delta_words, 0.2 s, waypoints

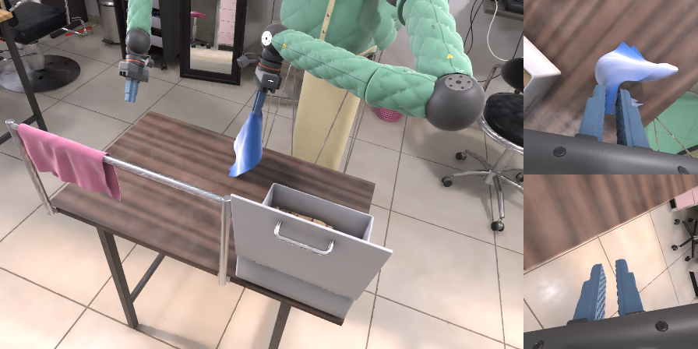R -408 815 1203, -9 77 -63, -44 -60 -67, 13. L 48 655 963, -18 94 -29, -15 26 95, 13. Camera 1653, 7 69 72, 100 -10 0

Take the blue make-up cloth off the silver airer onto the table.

R left 1 up 1 near 1 tipaway 2 cw 1 tipright 2 L right 23 up 7 near 15 tipaway 2 ccw 1 close 1
